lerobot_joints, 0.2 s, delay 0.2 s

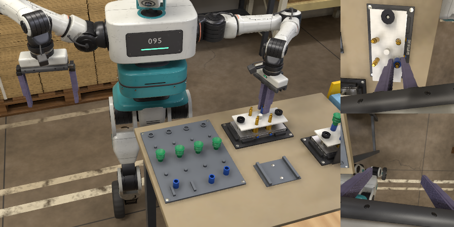R joints -12 126 31 105 -52 94 -150, 370 -348 256, 0 0 -100, 0 -100 0, 128. L joints 84 94 -76 130 -84 96 -34, 301 391 79, 0 0 -100, -94 -33 0, 19. Torso joints 341. Base. Camera 1365 -159 991, -76 14 -64, 17 99 1
{"right_j1.pos": -11.6, "right_j2.pos": 125.9, "right_j3.pos": 30.9, "right_j4.pos": 105.5, "right_j5.pos": -51.8, "right_j6.pos": 94.3, "right_j7.pos": -149.5, "right_grip.pos": 100, "left_j1.pos": 84.2, "left_j2.pos": 93.8, "left_j3.pos": -75.6, "left_j4.pos": 129.9, "left_j5.pos": -84.2, "left_j6.pos": 96.2, "left_j7.pos": -34.5, "left_grip.pos": 14, "t1.pos": 340.7, "forward.pos": 0.0, "left.pos": 0.0, "turn_left.pos": 0.0}

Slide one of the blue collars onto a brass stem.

{"right_j1.pos": -11.6, "right_j2.pos": 125.9, "right_j3.pos": 30.9, "right_j4.pos": 105.5, "right_j5.pos": -51.8, "right_j6.pos": 94.2, "right_j7.pos": -149.5, "right_grip.pos": 100, "left_j1.pos": 84.0, "left_j2.pos": 93.9, "left_j3.pos": -75.6, "left_j4.pos": 129.9, "left_j5.pos": -84.3, "left_j6.pos": 96.1, "left_j7.pos": -34.6, "left_grip.pos": 24, "t1.pos": 340.7, "forward.pos": -0.1, "left.pos": -0.1, "turn_left.pos": 0.0}
